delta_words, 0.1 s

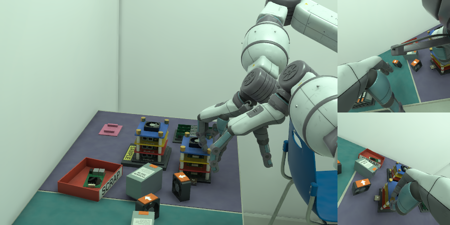R 157 577 1215, -4 100 2, -85 -5 52, 1, tips 20 42 152, 24 72 154, 9 55 79. L 215 516 1006, 0 100 0, 99 0 15, 119, tips 22 14 152, 30 -130 154, 6 -130 154. Camera 695, 2 36 93, 100 -5 0

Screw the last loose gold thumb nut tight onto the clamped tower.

R right 0 tipaway 0 close 1t503508498i501493498m500500500 L right 0
